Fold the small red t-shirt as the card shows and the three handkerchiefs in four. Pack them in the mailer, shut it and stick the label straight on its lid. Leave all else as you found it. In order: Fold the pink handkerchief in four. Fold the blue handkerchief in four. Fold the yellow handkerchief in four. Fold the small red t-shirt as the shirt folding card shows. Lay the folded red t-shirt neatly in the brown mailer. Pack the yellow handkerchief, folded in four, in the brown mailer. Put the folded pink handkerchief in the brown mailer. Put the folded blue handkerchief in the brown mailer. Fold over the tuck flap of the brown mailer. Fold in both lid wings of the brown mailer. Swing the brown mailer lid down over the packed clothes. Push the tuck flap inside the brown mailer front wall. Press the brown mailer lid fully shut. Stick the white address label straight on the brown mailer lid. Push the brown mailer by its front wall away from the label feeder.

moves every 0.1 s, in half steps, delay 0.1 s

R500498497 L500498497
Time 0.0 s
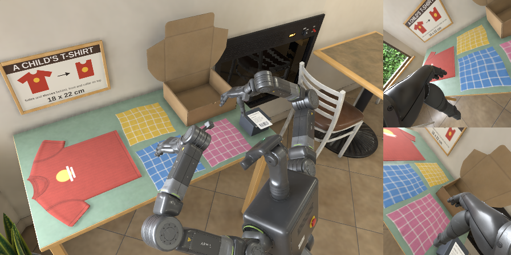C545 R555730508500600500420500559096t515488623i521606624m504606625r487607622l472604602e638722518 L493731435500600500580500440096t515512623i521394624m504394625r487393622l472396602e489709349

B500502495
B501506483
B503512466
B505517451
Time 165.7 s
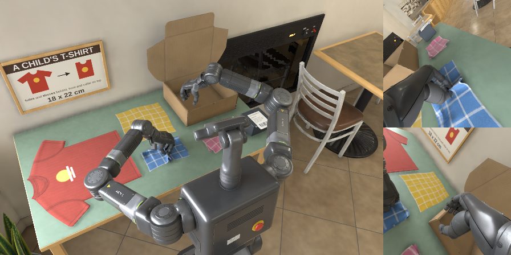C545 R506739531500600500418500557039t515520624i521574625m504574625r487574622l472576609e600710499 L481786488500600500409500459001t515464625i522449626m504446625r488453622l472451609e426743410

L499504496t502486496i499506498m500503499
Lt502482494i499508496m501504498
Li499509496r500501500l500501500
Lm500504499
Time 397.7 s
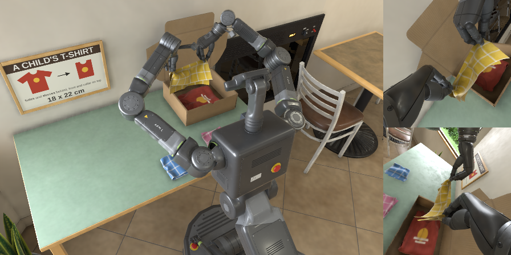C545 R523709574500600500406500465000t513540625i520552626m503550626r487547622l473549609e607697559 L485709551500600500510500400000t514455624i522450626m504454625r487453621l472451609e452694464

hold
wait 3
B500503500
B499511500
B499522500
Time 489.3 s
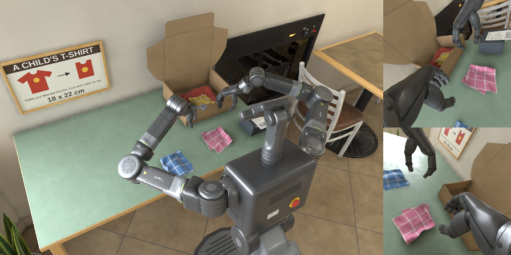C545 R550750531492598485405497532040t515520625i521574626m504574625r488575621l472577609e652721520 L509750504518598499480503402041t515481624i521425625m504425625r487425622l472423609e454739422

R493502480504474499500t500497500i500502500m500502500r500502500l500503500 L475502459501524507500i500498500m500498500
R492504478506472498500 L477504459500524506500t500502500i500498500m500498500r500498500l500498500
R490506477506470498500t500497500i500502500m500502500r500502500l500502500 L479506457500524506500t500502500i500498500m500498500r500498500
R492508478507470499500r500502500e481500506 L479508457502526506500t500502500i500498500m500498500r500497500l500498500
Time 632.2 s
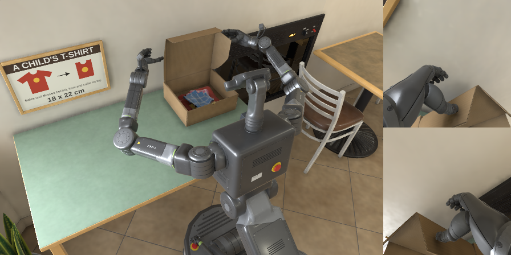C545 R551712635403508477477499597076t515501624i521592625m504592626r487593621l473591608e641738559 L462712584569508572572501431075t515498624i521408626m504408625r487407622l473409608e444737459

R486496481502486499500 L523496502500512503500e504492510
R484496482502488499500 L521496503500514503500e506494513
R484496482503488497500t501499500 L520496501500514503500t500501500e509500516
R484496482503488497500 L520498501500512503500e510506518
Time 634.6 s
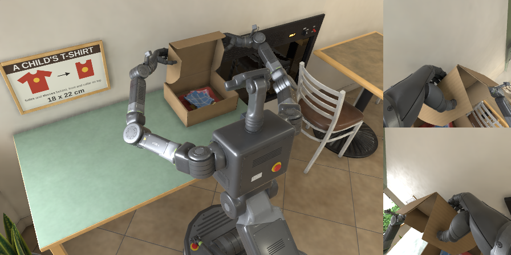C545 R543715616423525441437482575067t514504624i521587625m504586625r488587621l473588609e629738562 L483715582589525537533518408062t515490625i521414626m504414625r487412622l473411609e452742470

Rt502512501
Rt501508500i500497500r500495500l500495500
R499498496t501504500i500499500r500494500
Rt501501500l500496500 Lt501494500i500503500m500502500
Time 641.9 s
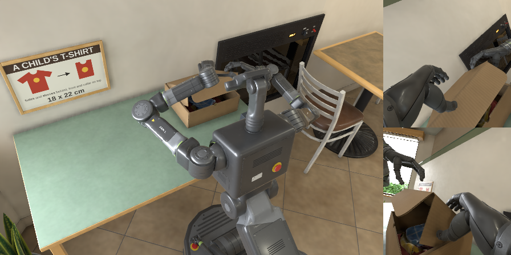C545 R561745591418551472442425532069t515505624i521589625m504589625r487590622l473590609e658763540 L532720556503589546507545411062t515491625i521414626m504415625r487413622l472412609e465719487

L535518512495494507500
L523518509495494504500i500499500
L514520507497496503500
L510520505m500499500
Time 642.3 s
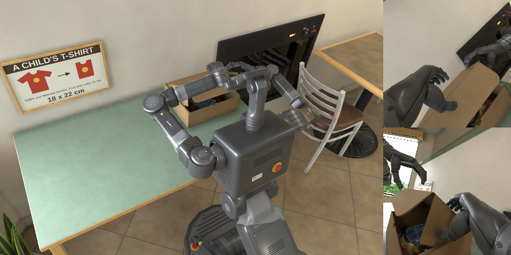C545 R561745591418551472442425532069t515505624i521589625m504589625r487590622l473590609e658763540 L539725559496591542510542410062t515491625i521415626m504415626r487413622l472412609e472718493

L505522503
L504522502
L503520500
L500518500
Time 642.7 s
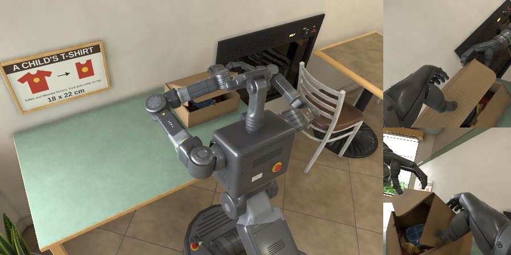C545 R561745591418551472442425532069t515505624i521589625m504589625r487590622l473590609e658763540 L540730560496591542510542410062t515491625i521414626m504414625r487413622l472412609e472721493

hold
L499502498
hold
hold
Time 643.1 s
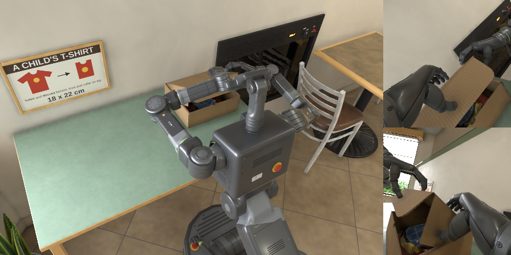C545 R561745591418551472442425532069t515505624i521589625m504589625r487590622l473590609e658763540 L540732560496591542510542410062t515492625i521414626m504414625r487413622l472412609e472722493

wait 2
R499498498 Lt499500499
L499498498
R497498497
L497498497
hold
Rt500501500i500499500l500501500
R503492500i500498500m500498500r500498500l499500500 Lt500500501
R508484503m500499500r500499500l499500500
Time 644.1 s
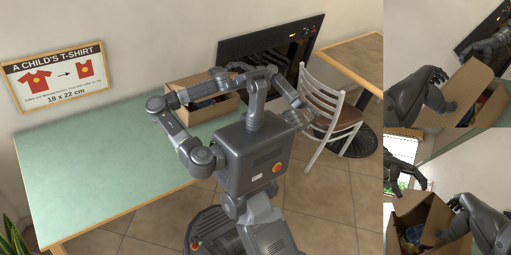C545 R561745591418551472442425532069t515506624i521589625m504589625r487590622l473590609e658763540 L540732561496591542510542410063t515492624i521414626m504414625r487413622l472412609e472722493

R514478507t500502500i500498500r500497500l500498500
R515476508t500507500i500496500m500499500r500496500l501497500
R514476509t500503500m500497500r500498500e504484507
R511476509t500502500m500498500r500495500l500497500e502484509
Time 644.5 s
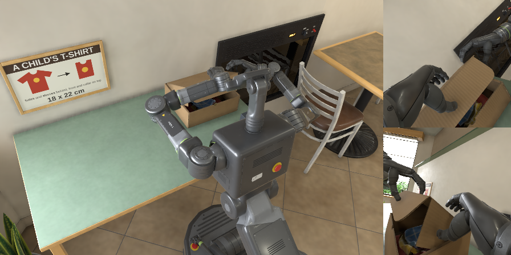C545 R564741593418551472442425532062t515510624i521585625m504588625r487586622l473587609e658760541 L540732561496591542510542410063t515492625i521414626m504414625r487413622l472412609e472722493

R505478509505500496500t500506500i500496500m500497500l500497500e496484511
R497478508509498492500t500503500m500495500r500496500l500497500e490482516
R488476510514496488500t500504500i500495500m500495500r500496500l500496500e483474526
R480476517517496483500t500502500i500496500m500495500r500496500l500496500
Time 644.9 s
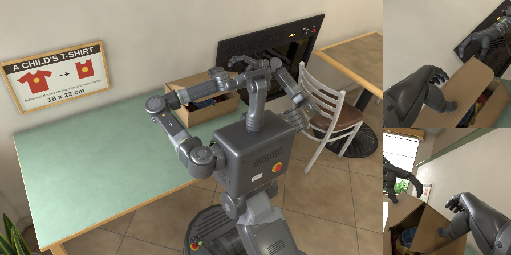C545 R565737596421555474439426528053t515514624i521581625m504583626r487582622l473584609e657756545 L540732561496591542510542410063t515492625i521414626m504414625r487413622l472412609e472722493

R473474524520494477500t500504500i500495500m500495500r500495500l500495500
R465476530522494476500i500495500m500495500r500495500l500495500
R459478535523494477500t500504500i500495500m500495500r500495500l500495500 Lt500499499
R453478538524494476500t500504500i500496500m500494500r500495500l500495500
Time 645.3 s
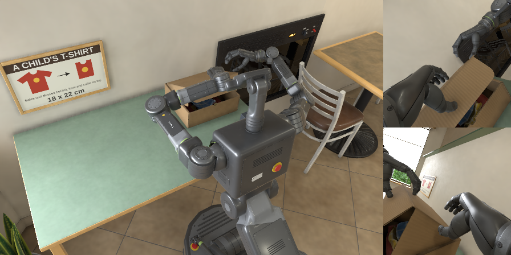C545 R559733602432570480427433515044t515517624i521575625m504577626r488575622l473577609e645748555 L540732561496591542510542410063t515492625i521414626m504414625r487413622l472412609e472722493

R449480539526494475500t500504500i500496500m500494500r500495500l500495500
R449484536526494475500t500504500i500496500m500494500r500495500l500495500
R448492532525494473500t500504500i500496500m500494500r500495500l500495500
R443500526524494476500t499505500i500496500m500494500r500495500l500495500
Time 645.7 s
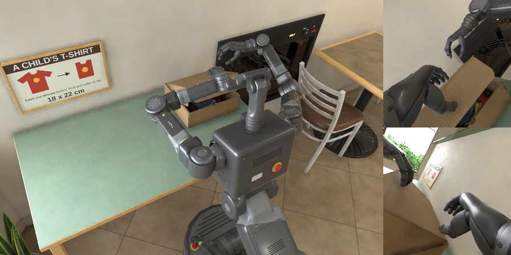C545 R549731611447584490416446500033t516522624i521570625m504569626r488569622l473571609e629738563 L540732561496591542510542410063t515492624i521414626m504414625r487413622l472412609e472722493

R433510521524494476500t499509500i500496500m500494500r500495500l500495500
R428518515523494477500t500505500i500496500m500495500r500495500l500495500
R419524510523494477500t500505500i500496500m500494500r500495500l500495500 Lt500500501
R417530506523494477500t500504500i500496500r500495500l500496500
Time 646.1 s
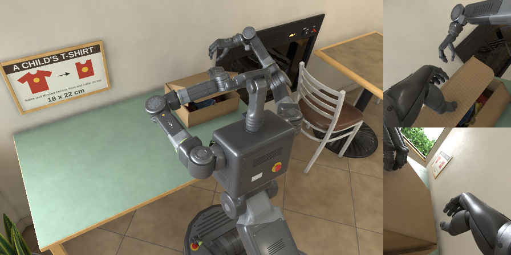C545 R535734617463593503408463488019t515529625i521565625m504562626r488563622l473565609e613730565 L540732561496591542510542410062t515492624i521414626m504414625r487413622l472412609e472722493

R419532504523494477500t500505500i500496500m500495500r500495500l500496500
R425532502521496479500t500505500i500495500m500496500r500496500l500496500
R431532497520496480500t500505500i500495500m500494500r500495500l500496500
R441532496520496483500t500505500i500495500m500494500r500495500l500495500
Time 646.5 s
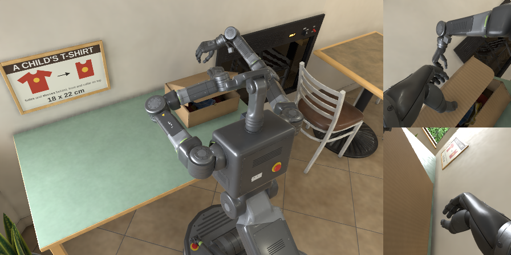C545 R519742618478596516404482479008t515535625i521559625m504556626r488557622l473559609e597725564 L540732561496591542510542410062t515492625i521414626m504414625r487413622l472412609e472722493

R451530495515496487500t500505500i500495500r500495500l500495500
R456530496511498491500t500505500i500495500m500497499l500496500
R461528494508498493500i500496500
R465528493508498493500t500505498i500497499m500498499 Lt499501499
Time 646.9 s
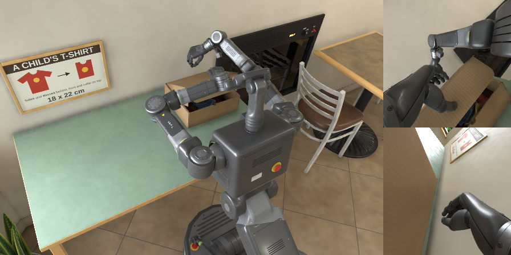C545 R508749619486596525403493476000t515541625i521553626m504551625r487552622l473554609e587725561 L540732561496591542510542410062t515492625i521414626m504414625r487413622l472412609e472722493

R469528492506498495500t501510496i499495498m500497499
R472526492506498495500t501515494i499493497m501496498
R475526493t501504499i500497499m500499500
R479522491505500496500t501502499i500498499 Lt500499501
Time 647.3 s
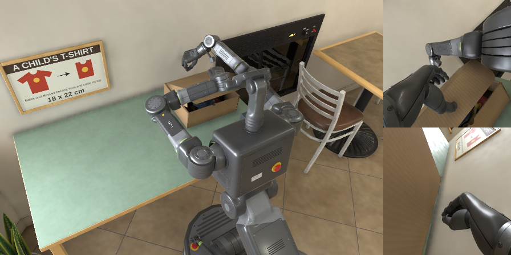C545 R502756618490595529403498474000t515544623i521552625m504549625r488551622l473553609e580725558 L540732561496591542510542410063t515493624i521414626m504414625r487413622l472412609e472722493

R488516492
hold
Rt500503499
hold
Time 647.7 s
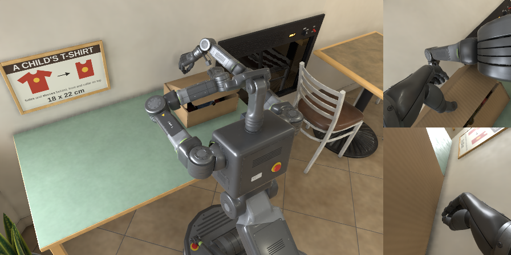C545 R500759617492595530403500474000t515542624i521553625m504549625r488551622l473553609e579726558 L540732561496591542510542410062t515492625i521414626m504414625r487413622l472412609e472722493

R502498499
R502500499
R500504494
R502508493
R505510493
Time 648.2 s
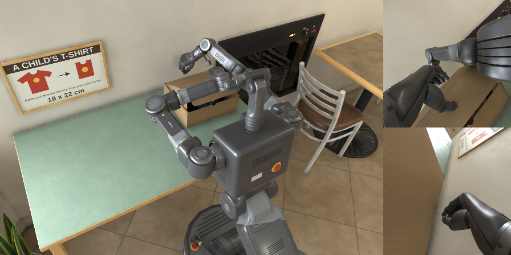C545 R500759617491595530403500474000t515542624i521553625m504549625r488551622l473553609e580727558 L540732560496591542510542410062t515492625i521414626m504414625r487413622l472412609e472722493

R505508493
R503508495e504500505
R503508495
R503508495
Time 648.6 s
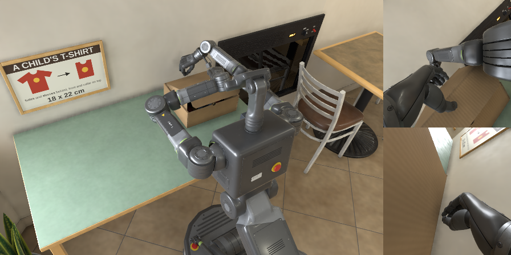C545 R500762617492595530403500474000t515542624i521553625m504549625r488551622l473553609e582728559 L540732561496591542510542410062t515492625i521414626m504414625r487413622l472412609e472722493

R502508493
R502508493499498498500
R503508495
R502506496500500500500
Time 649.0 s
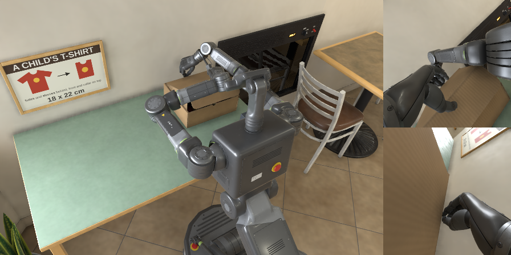C545 R501764616492595530404500473000t515542624i521553625m504549625r488551622l473553609e583730559 L540732560496591542510542410062t515492625i521414626m504414625r487413622l472412609e472722493

hold
hold
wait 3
R502496496
hold
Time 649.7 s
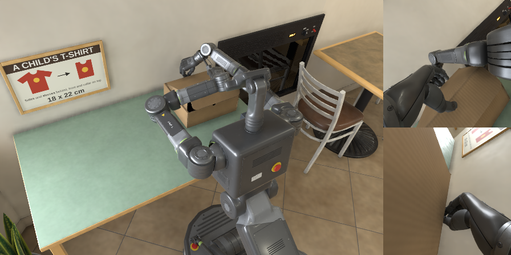C545 R501765616492595530404500474000t515542624i521553625m504549625r488551622l473553609e583730560 L540732561496591542510542410062t515492625i521414626m504414625r487413622l472412609e472722493

R502496496
hold
hold
L504512489507500502500
L506524482513500502500
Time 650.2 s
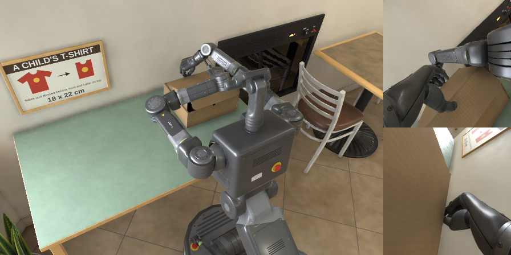C545 R501765616492595530404500474000t515542624i521553625m504549625r488551622l473553609e584730560 L540732560496590543510543410062t515492625i521414626m504414625r487413622l472412609e472723493

L507528481515500502500
L505526485515500502500e492518494
L504524486515500502500e492516494
L502518487515500502500
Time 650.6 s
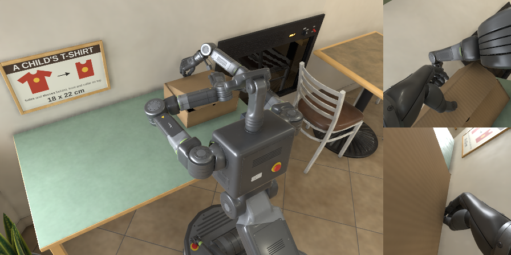C545 R501765616492595530404500474000t515542624i521553625m504549625r488551622l473553609e584730560 L542738558494585553509553416062t515492625i521414626m504414625r487413622l472412609e471727492

L501514492513500502500
L499510496511500501500
L497506500508500501500
L497504503508500501500
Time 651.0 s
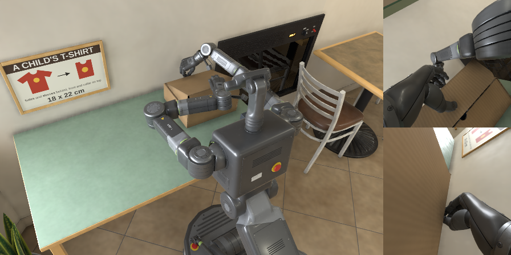C545 R501765616492595530404500474000t515542624i521553625m504549625r488551622l473553609e584730560 L542741557494579560508561421062t515492625i521414626m504414625r487413622l472412609e470730491

L495504504508500501500t500501499
L494504505506500500500t501500499
L494504505503500500500
L495504507503500500500
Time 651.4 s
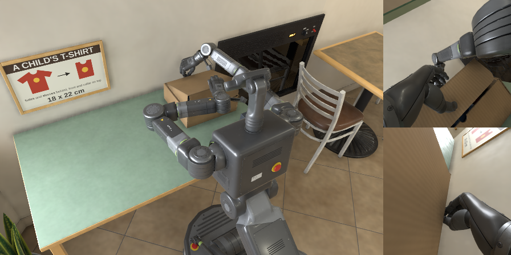C545 R501765616492595530404500474000t515542624i521553625m504549625r488551622l473553609e584730560 L541742558493577564508564424063t515492624i521414626m504414625r487413622l472412609e469732490

L497504505
L497502505
L495502507
L495502507500500500500
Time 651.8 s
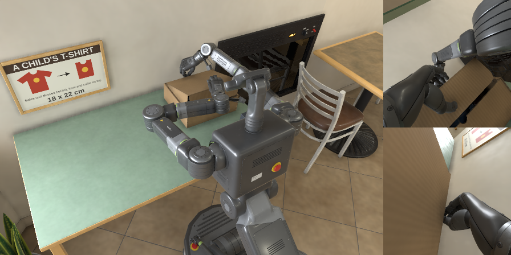C545 R501765616492595530404500474000t515542624i521553625m504549625r488551622l473553609e584730560 L540743560493576564508565424063t516492624i521414626m504414625r487413622l472412609e469733490

L495502507497500500500
L495502507t499499501
L494502508497500500500
L494502508497500500500
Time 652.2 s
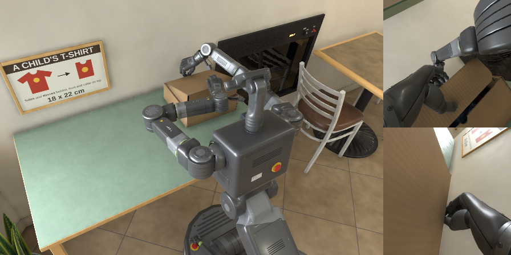C545 R501765616492595530404500474000t515542624i521553625m504549625r488551622l473553609e584730560 L539744561493577563508563423063t516492624i521414626m504414625r487413622l472412609e468733490

hold
hold
L499500498500500500500t498499500
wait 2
Lt498498500
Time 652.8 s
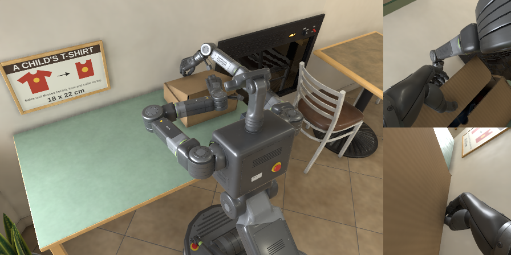C545 R501765616492595530404500474000t515542624i521553625m504549625r488551622l473553609e584730560 L538744562494579562508562422063t516492625i521414626m504414625r487413622l472412609e468733490

L500500500500500500500
L500502500497500500500e497494500
L500504500
L498506501497502500500t498499499
L498508501494502500500
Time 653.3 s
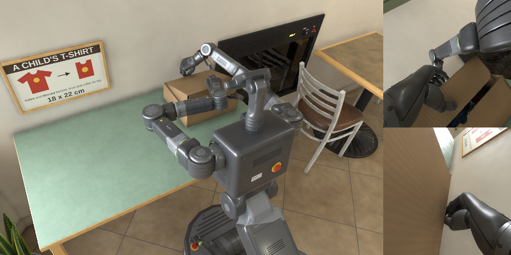C545 R501765616492595530404500474000t515542624i521553625m504549625r488551622l473553609e584730560 L538745563494580560508560421062t515491625i521414626m504414625r487413622l472412609e468732490

L498508501494500500500
L499510498i500501500
L500512497t499499500
L499512496503500500500
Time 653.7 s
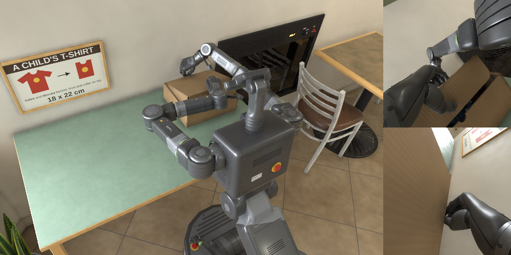C545 R501765616492595530404500474000t515542624i521553625m504549625r488551622l473553609e584730560 L538748563494582558508558419063t515492624i521414626m504414625r487413622l472412609e468733490

L500512494506500500500
L500512494506500500500i500502500
L499510496504500502500
L500510497504502502500t498499501
